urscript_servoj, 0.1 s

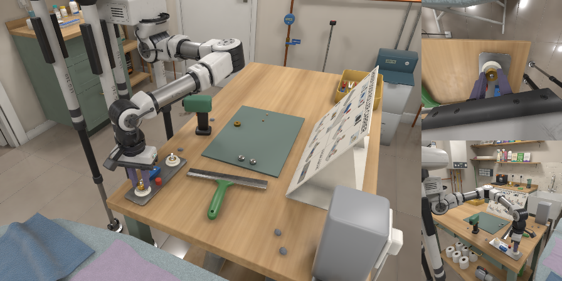R joints 9 97 97 106 85 81 140, 478 -430 49, 0 0 -100, -96 -28 0, 24. Torso joints 662. Base. Camera 965 -861 628, -41 70 -58, 88 48 -3
servoj([0.1506, 1.6896, 1.6891, 1.8448, 1.4889, 1.4215, 2.4433])
rq_move(198)
set_torso([0.662])
set_base([0.000, 0.000, 0.0000])

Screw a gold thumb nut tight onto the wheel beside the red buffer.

servoj([0.1499, 1.6803, 1.6845, 1.8439, 1.4953, 1.4283, 2.7489])
rq_move(163)
set_base([0.000, 0.000, -0.0001])
